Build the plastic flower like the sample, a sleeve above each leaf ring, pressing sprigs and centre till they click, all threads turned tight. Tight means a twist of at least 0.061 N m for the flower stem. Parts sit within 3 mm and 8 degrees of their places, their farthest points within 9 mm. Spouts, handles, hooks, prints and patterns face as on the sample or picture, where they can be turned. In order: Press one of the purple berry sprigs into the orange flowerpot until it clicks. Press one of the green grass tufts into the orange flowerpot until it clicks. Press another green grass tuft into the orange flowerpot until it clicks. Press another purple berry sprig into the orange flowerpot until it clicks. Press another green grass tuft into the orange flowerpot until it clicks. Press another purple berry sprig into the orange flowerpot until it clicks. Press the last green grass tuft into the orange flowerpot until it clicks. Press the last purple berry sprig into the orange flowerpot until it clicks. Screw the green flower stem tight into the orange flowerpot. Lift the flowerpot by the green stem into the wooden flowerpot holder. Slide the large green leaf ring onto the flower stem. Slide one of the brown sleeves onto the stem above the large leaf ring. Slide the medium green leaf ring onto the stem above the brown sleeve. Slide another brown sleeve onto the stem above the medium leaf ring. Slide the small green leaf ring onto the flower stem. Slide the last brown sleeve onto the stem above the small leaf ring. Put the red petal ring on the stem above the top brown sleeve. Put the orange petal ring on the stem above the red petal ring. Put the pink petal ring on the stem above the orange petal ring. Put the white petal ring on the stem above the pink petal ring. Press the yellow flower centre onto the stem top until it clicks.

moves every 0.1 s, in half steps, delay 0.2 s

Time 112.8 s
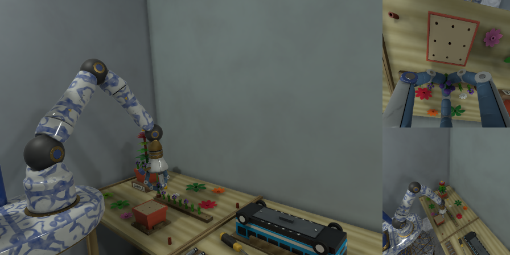C511 R454620527500600501458499591006t500489632i510506632m490505632e409492507

R488518502
R498508500
hold
R500500498
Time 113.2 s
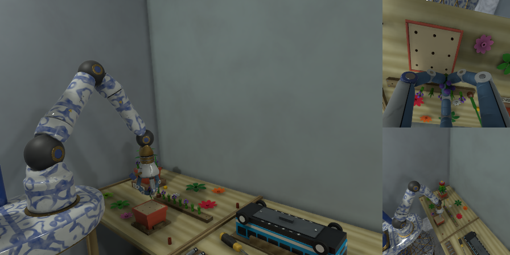C511 R448625528500600500458499591006t500489632i510506632m490505632e409494509

hold
hold
R500500500
Ri495496495
hold
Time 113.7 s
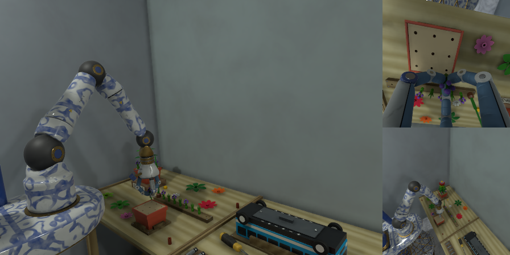C511 R448625528500600501458499591006t500489632i510506632m490505632e409494509

hold
R500506498499488506500
R500514498501478514500
R502514498500484512500
